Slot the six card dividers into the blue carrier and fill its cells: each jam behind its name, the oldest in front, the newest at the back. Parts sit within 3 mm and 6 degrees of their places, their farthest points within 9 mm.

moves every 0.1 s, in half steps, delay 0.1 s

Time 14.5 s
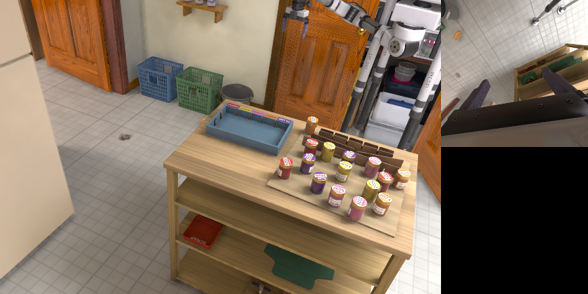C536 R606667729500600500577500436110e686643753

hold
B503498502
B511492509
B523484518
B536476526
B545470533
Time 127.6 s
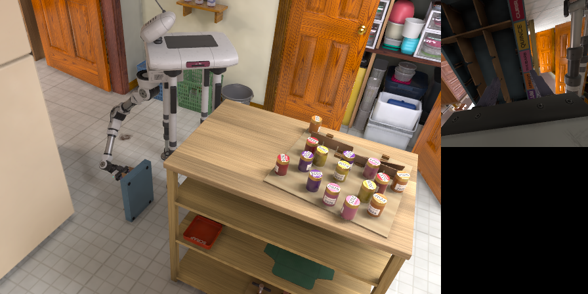C536 R387902687588503453547500588063e346837778

R538508518499498497500e501498507
R523504511e498498504
R511502505e496496500
Re496496498
hold
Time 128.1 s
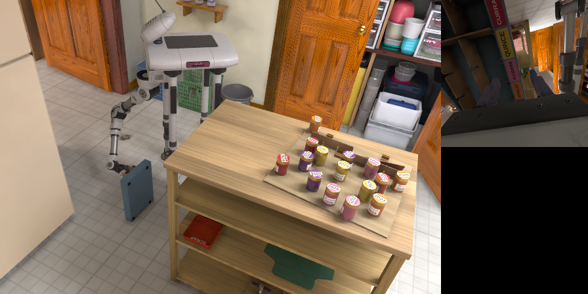C536 R394904691589501454546500589063e346837779

hold
R504500497500500500487
R508500493
R518500484
R526498477e495502482
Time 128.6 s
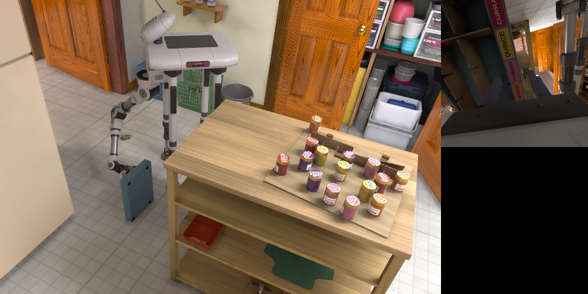C536 R395904689589501454546500589050e346837778

R533498473e494504480
R534500476e498506481
R533500478e502508487
R528500482e498502486
R523500489e498502490
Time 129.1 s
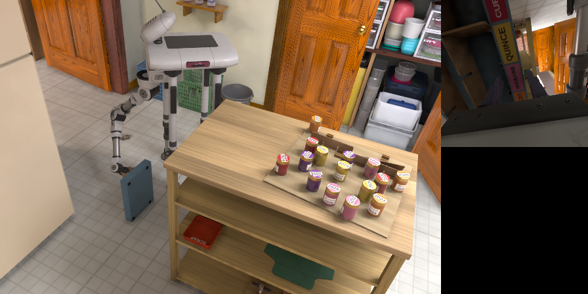C536 R403904683589501454546500589050e345839774

R518500491e499502493
R512500493e498500495
Re494496490
R503500499
hold
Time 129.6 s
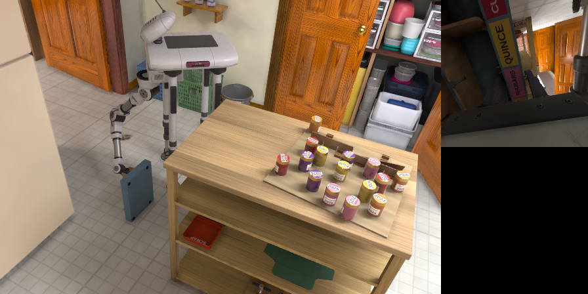C536 R406903682589501454546500589050e345838772

hold
R500500500500500500460
R500500500500500500460
R500500500500500500460
R500500500500500500460
R498500499500502500466
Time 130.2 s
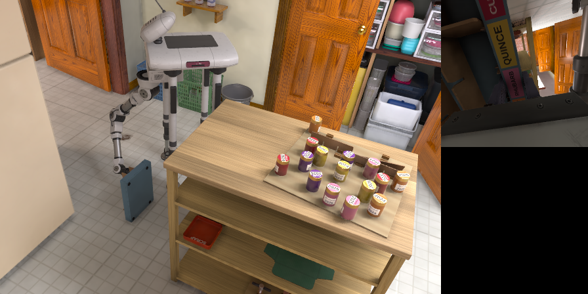C536 R407904682589501454546500589034e345839772

hold
R498498499
R499494497503502504500
R497484496504502506500e496490518
R494472493506502512500e494482531
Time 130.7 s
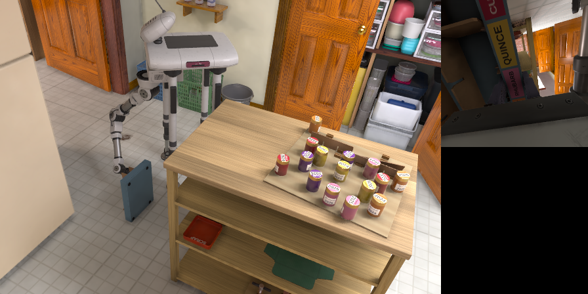C536 R407903682589504454546499589034e344837772

R488458492506502516500e492476540
R483446490504500520500e485466541
R476436491502500523500e479458539
R466424488506500529500e466440530
R457418488507500532500e446416512
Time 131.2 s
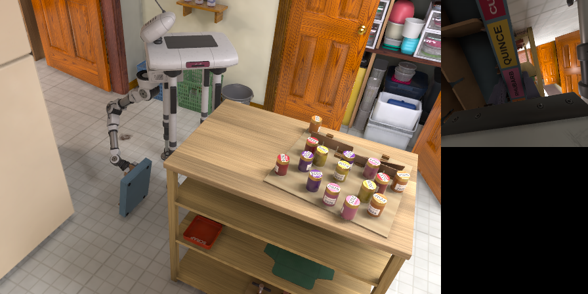C536 R401891680585527455547496588034e336826780

R456414486509498533500e431392487
R457416488509498533500e429374468
R455414487508498535500e434356453
R454418489508496535500e444342449
R457420488511496534500
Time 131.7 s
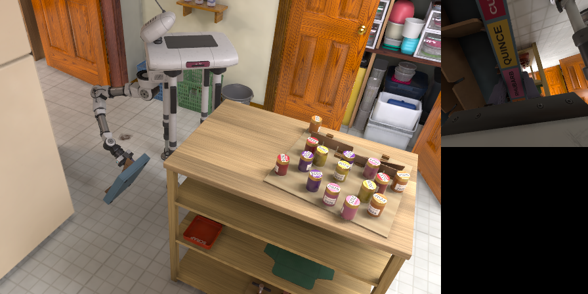C536 R390872677573558463548497588034e317789769

R461428493511498534500e481330433
R466434497510498536500
R468440502510496536500
R470440503511496536500e533358449
R470442503511498534500e541382460
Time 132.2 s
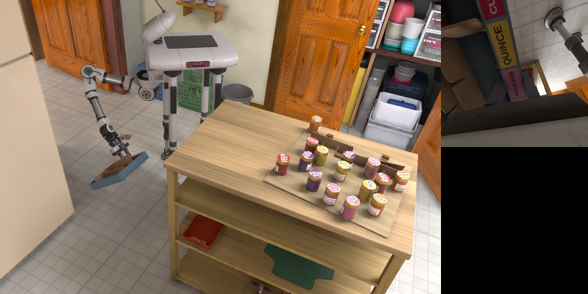C536 R381856677552582475547497588034e319746749

R471442501511498534500e545398470
R471444501510498531500e543420485
R472446502508498530500e531450504
R474450503507498528500e517476519
R475452501505498527500e509490522
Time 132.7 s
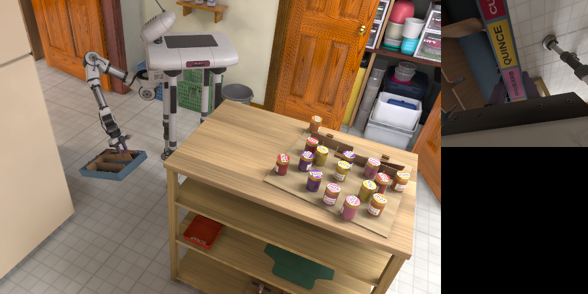C536 R375844678528595489548497588034e327728744

R475456501504498524500e507494517
R478458500505498522500e507494512
R481464502504500520500e507496508
R485466499502500519500e508494506
R487468500501498516500e506492505
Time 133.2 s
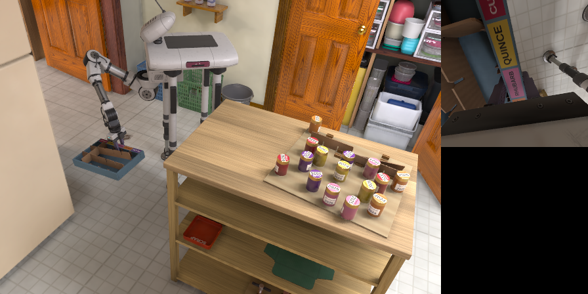C536 R370835678510599498548497588034e328727746

R487472498500498513500e507492503
R489474499499500511500e505496504
R491478500498500510500e504500506
R494484499497500507500e499506506
R496488498497498507500e497508507
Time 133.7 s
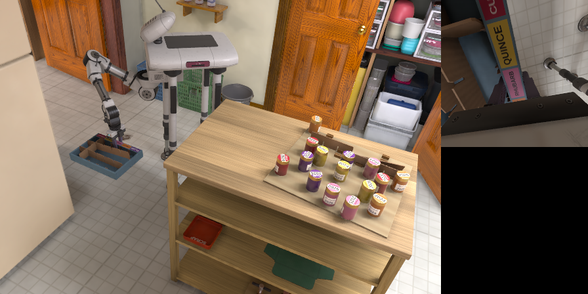C536 R368831679502600502547497588034e327728746

R496490498
R499490497494500504500
hold
R499492497491500505500
hold
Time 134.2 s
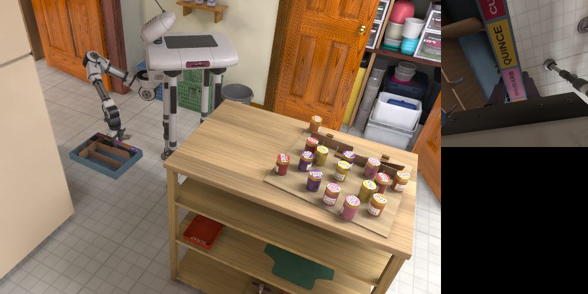C536 R368831679501600502547498588034e326729746

R498492499491500505500
hold
hold
hold
R499488497494500504500
R499484497e502488501
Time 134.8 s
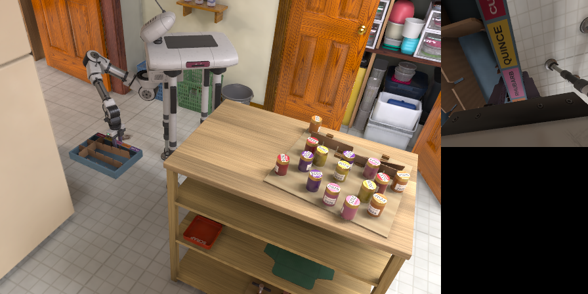C536 R368831679501600501547499588034e327729747

R499476497e501484498
R499468497e504470502
R498462499e507464508
R498454499e506454505
R498448499e505448503
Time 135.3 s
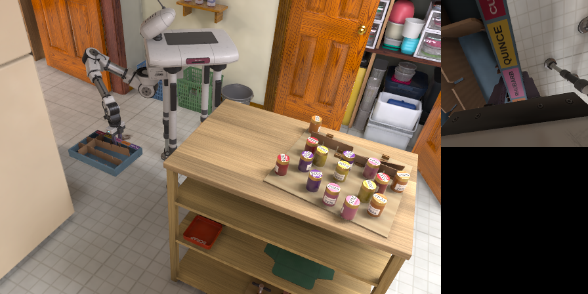C536 R368824679500600501547499588034e326723747

R499442497e505442503
R499438497e506440505
R499432497e507438508
R498430499493500506500e508438511
R498434499e506440510
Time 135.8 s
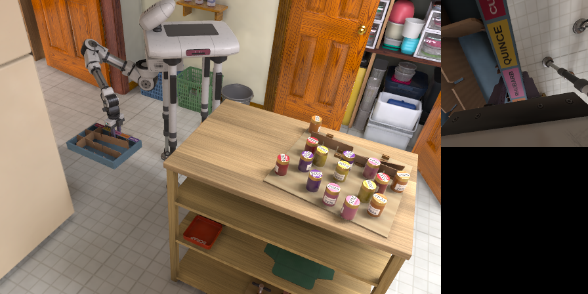C536 R368810679500600501547500588034e327709747

R498442499e505444504
R499442497e505446504
R499442497e505444504
R501442498e505444504
R500444500e505444504
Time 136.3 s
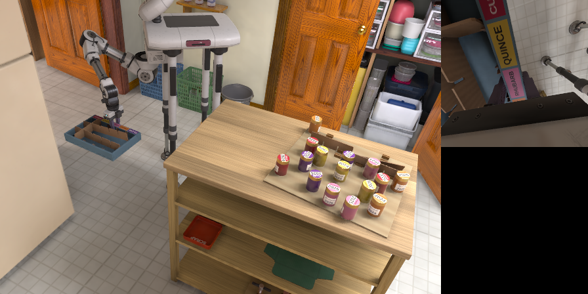C536 R368797679499600500547500588034e327697747

R498444499e505444504
R498442499e505444504
R498442499e506444505
R499444497e505444504
R499444497e505444504
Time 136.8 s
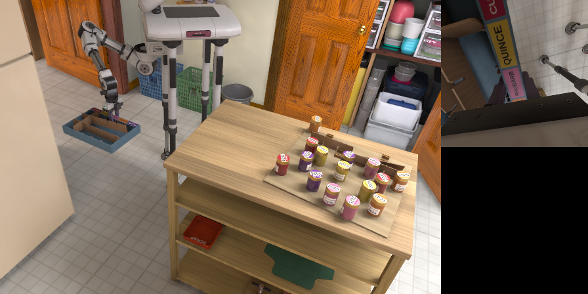C536 R368785679499600500547500588034e327684747

R499444497e505444504
R498440499e506442505
R498440499e506442505
R498444499e505444504
R500446500e505446504
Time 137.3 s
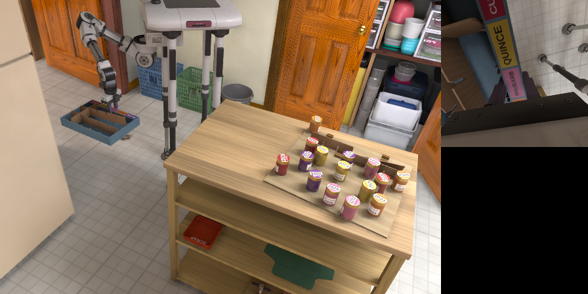C536 R367772679499600500547500588034e327672747

R501444498e505444504
R499442497e505444504
R499440497e506442505
R498442499e506444505
R498440499e506442507
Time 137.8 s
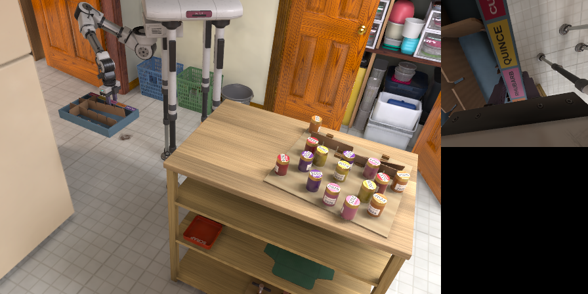C536 R368760679499600500547500588034e327659747

R498444499e505444504
R499444497e505444504
R501442498e505444504
R499442497e505444504
R498442499e506442505
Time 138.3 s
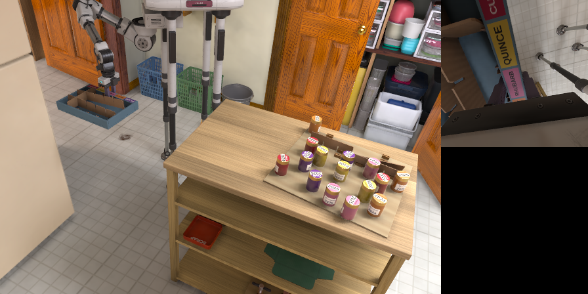C536 R368747679499600500547500588034e327647747

R498442499e505444504
R500442500e505444504
R500446500e505444504
R498452499e504446502
R499456497e503452499
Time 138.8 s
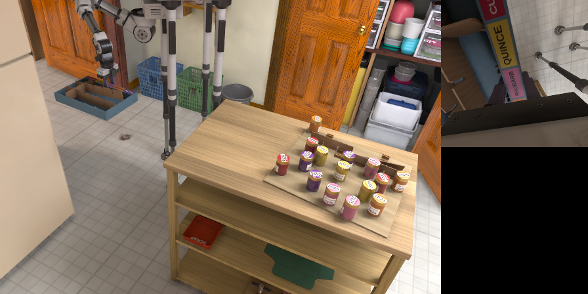C536 R367736679499600500547500588034e326635747

R499464497e504466497
R500472500e506476501
R500480500e507484503
Re508488506
Re505492503
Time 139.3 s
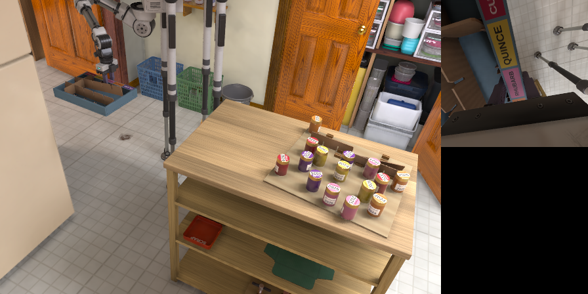C536 R368731679499600500547500588034e326630746

R498490499e507496503
Re507492503
Re505492503
Re505494503
Re505496503
Re505496503
R498486499e507492503
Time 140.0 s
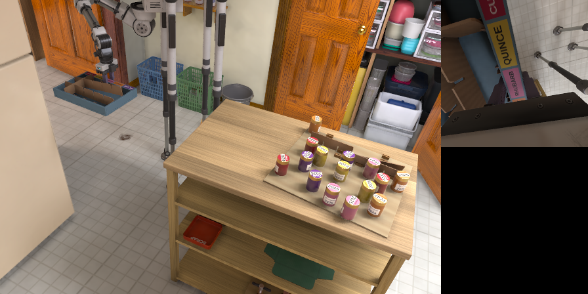C536 R368731679499600501547500588034e326629746

R498474499e507476508
R499456497e508456506
R501442498e508442506
R501436498e506440505
R500438500e506442507
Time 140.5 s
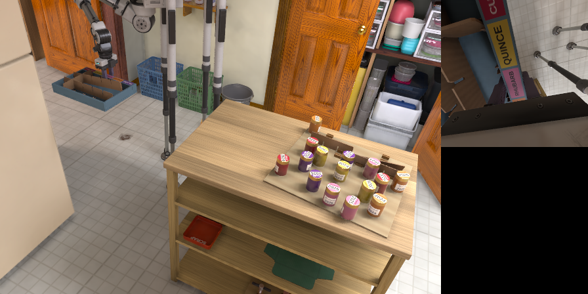C536 R368722679499600500547500588034e326621746

R498448499e505448504
R498466499e504468500
Re503486499
Re505496503
Re507494503
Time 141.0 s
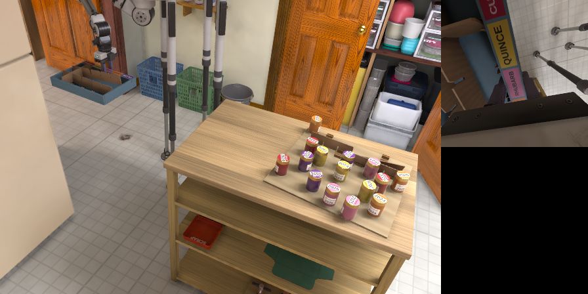C536 R368716679499600501547500588034e326615746

Re508494506
Re505492503
Re505494503
Re505494503
Re506494505
R495490506
R490488515493504501500e498512532
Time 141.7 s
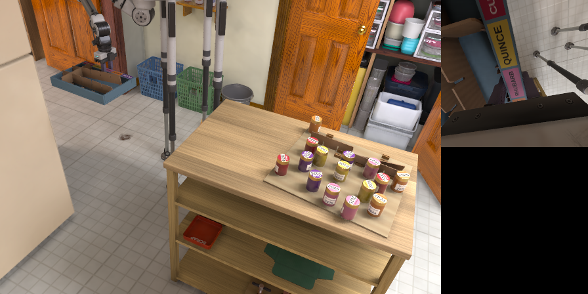C536 R367716679499600500547500588034e326615747

R480486533495508502500e489532561
R471484548495510502500e485552588
R458480571494514504500e488568623
R453476586495516502500e501578647
R445476598495520502500e530552656
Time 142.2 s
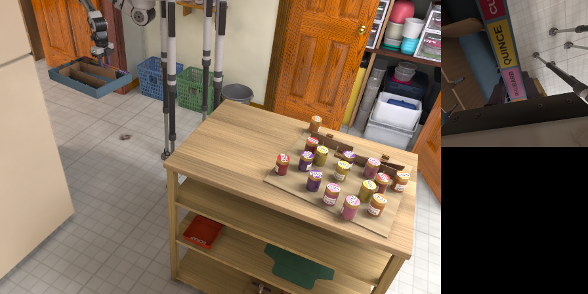C536 R359713693499600500556500583034e322628771

R442478603495520502500e560520653
R438476603495522502500e582498645
R439474604496520505500e596498634
R439474604496520505500e605502623
R443474606496520505500e613504611
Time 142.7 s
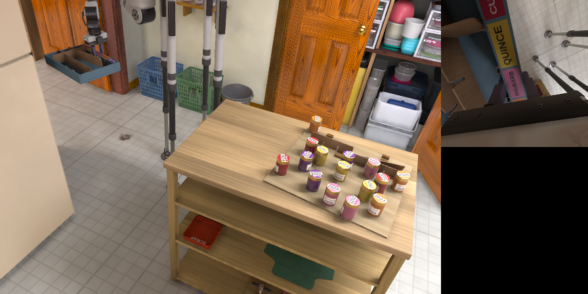C536 R344709719501600500569500573034e340631807

R440474607496522505500e615504594
R440476607496522505500e613508580
R439476604496522505500e607508564
R439476604495522506500e598510549
R438474603495522506500e588508538
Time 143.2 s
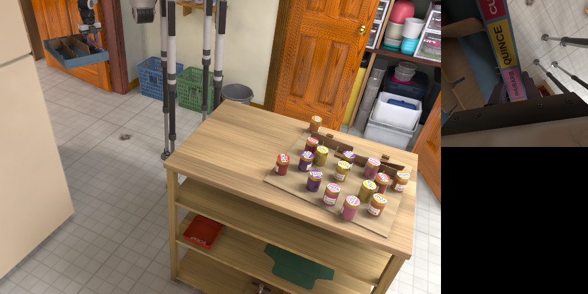C536 R330705746502600499581499559034e366633828

R439472604495520506500e577508528
R439474604497520505500e564510519
R439474604497520507500e551510513
R441476600497520507500e540508508
R445476593497520507500e531504506
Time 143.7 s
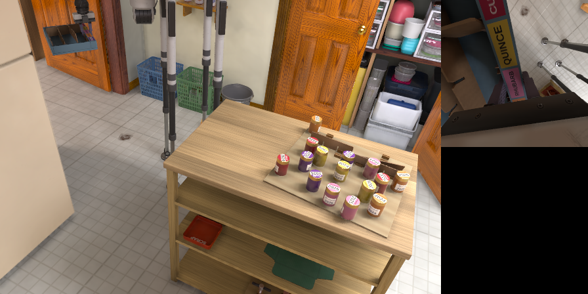C536 R315700772502600498590499544034e380635834

R451478585497518507500e520504501
R452476577497516507500e513502500
R458480569498512508500e507504499
R463482560498512508500
R469482552498510508500
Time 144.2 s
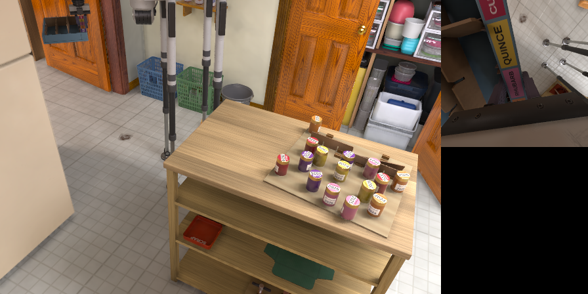C536 R304697791502600498595499532034e383636834

R472484544499508506500
R479486534499506506500
R484488525499506506500
R488488516
R490488511e500488496
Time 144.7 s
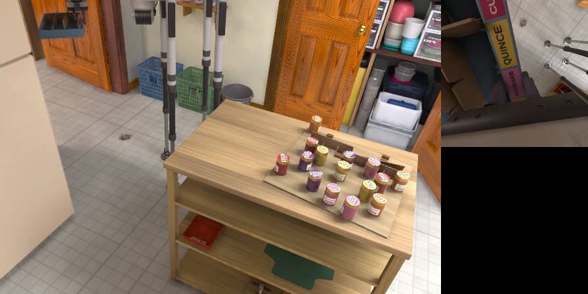C536 R299695800502600499596499526034e382637834

R496490505497500507500e502490496
R499492502498500508500e505494498
R500492500500500509500e504500500
R500490500502500510500e503500499
Re502504501
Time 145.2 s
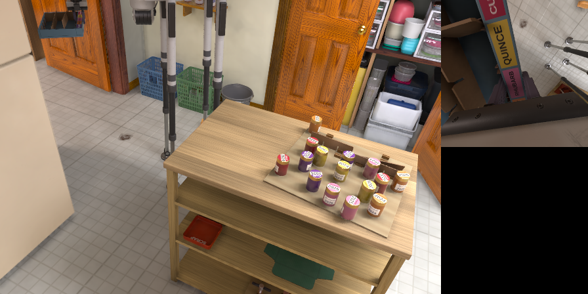C536 R299695800501600500596499526034e382635834

hold
hold
hold
B497499503
B488498510
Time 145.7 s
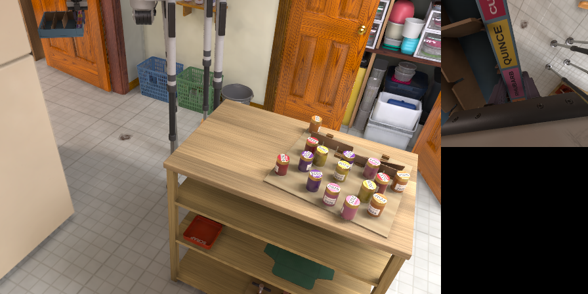C536 R299695800501600500596499526034e383636834

B474495520
R503490499 B460492531
B449489541
R502490501498500508500 B441487548
B435486552
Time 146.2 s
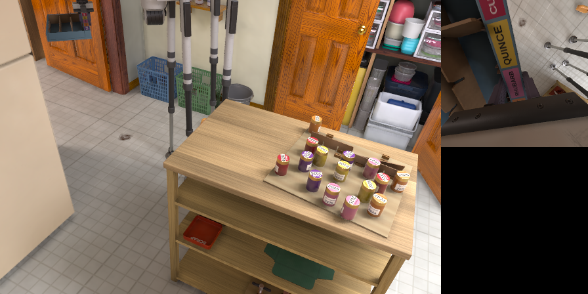C536 R314695791501600500593500537034e393636834

B433486554
R500490500 B434486553
B439487549
B447488543
B458491535
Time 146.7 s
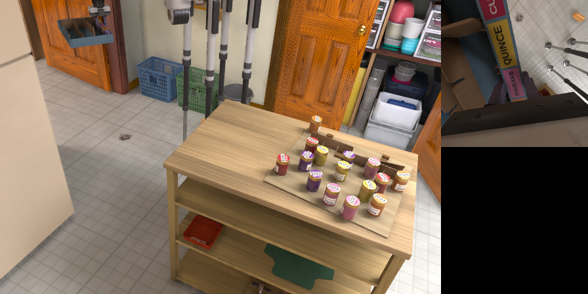C536 R340695780500600500585500553034e411636836

B471494525
B484497513
B495501505
B499505504
B498510509
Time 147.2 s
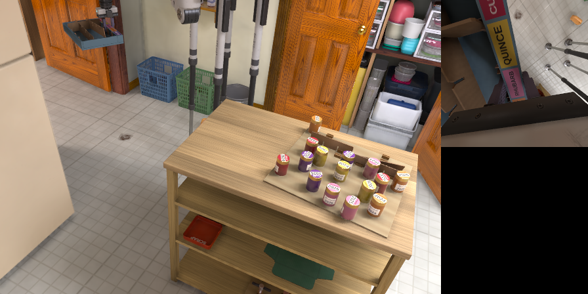C536 R347695777500600500582500557034e415636837

B495516516
B493521521
B491526526
B490530530
B488534534
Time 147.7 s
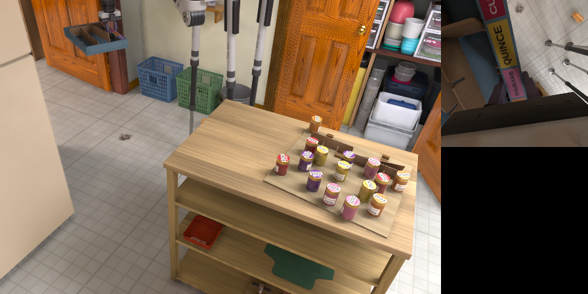C536 R358695757500600500578500563034e421636822

B487537537
B486540540
B485543543
B485545545
B484546546
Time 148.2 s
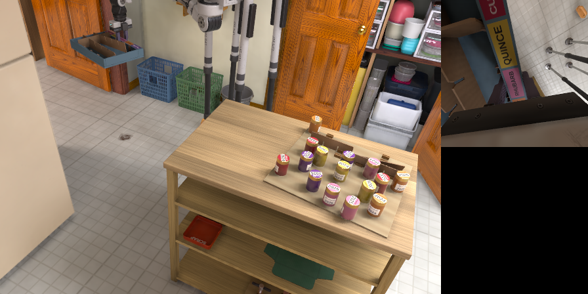C536 R383695723500600500568500573034e437636796

B484546546
B484546546
B484545545
B485544544
B486542542
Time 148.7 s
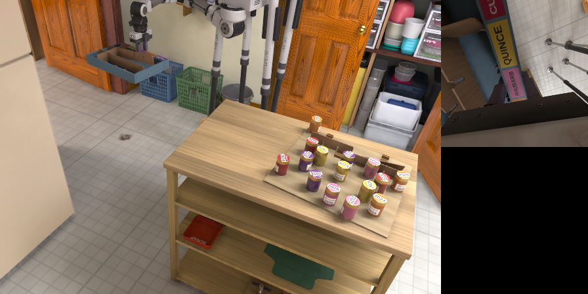C536 R417695690500600500555500583034e458636770

B487539540
B487536537
B488533533
B490529529
B492525524
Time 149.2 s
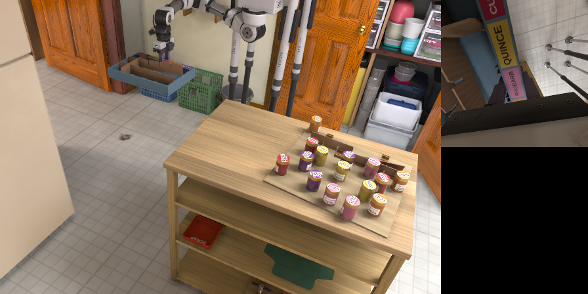C536 R447695668500600500545500590034e477636753

B494520520
B496514515
R500492500494500504500 B498509509
hold
B500503501
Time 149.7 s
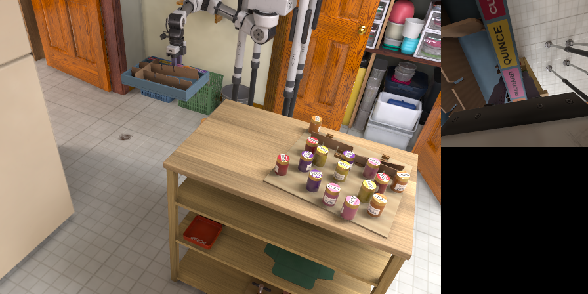C536 R458695660500600500540500592034e484636747

B500504500
B500508500
R501490498 B500511500
B500515501
B500518500
